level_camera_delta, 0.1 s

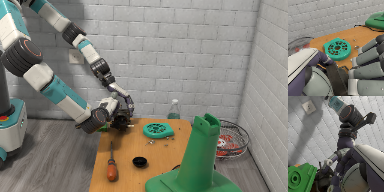R -108 607 1144, 37 70 61, -4 -65 76, 0, tips 17 36 104, 19 60 104, 6 36 86, -9 31 78, -18 32 70. L -80 619 1173, -4 88 -47, -100 -7 -4, 73, tips 13 -8 123, 21 -97 121, 4 -95 123, -13 -94 120, -28 -91 104. Camera 951, 2 41 91, 100 -4 0

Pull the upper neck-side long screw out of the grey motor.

R502503501492485492500t500500500i500500500m500500499r500500499l501500500 L501501500500500500485t502455485i500525502m500519499r499504500l500500500
